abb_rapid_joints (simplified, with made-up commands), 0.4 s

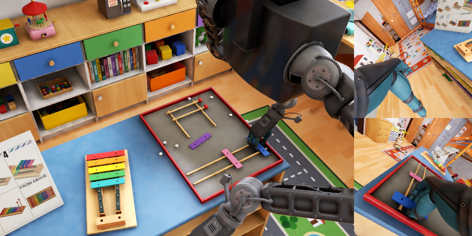R joints -25 24 -97 96 -66 -89 110, -80 -19 25, 4 0 -100, 100 -1 4, 23, tips 14 26 125, 24 63 126, 7 64 125, -10 40 66. L joints 33 83 -62 130 30 -52 67, 429 319 239, 0 0 -100, -100 0 0, 96, tips 15 12 123, 21 -106 124, 4 -106 125, -13 -107 122. Torso joints 509. Camera 716 664 1171, -36 -61 -71, -86 50 1
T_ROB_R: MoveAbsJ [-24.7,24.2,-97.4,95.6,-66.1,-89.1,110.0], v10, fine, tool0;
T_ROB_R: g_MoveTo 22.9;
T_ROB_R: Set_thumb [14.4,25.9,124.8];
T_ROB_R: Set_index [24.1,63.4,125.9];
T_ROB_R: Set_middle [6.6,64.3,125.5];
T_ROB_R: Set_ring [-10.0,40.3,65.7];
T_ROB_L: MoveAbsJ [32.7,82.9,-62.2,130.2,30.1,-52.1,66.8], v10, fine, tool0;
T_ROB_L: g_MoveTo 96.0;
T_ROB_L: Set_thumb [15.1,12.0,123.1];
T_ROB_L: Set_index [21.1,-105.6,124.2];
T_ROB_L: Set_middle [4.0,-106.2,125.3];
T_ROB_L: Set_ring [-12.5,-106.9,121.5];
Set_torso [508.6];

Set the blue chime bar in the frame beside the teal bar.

T_ROB_R: MoveAbsJ [-25.2,25.4,-97.7,99.2,-66.8,-90.5,107.8], v40, fine, tool0;
T_ROB_R: g_MoveTo 7.1;
T_ROB_R: Set_thumb [16.4,38.9,120.8];
T_ROB_R: Set_index [23.1,58.4,123.9];
T_ROB_R: Set_middle [5.6,59.8,123.8];
T_ROB_R: Set_ring [-10.0,40.3,61.7];
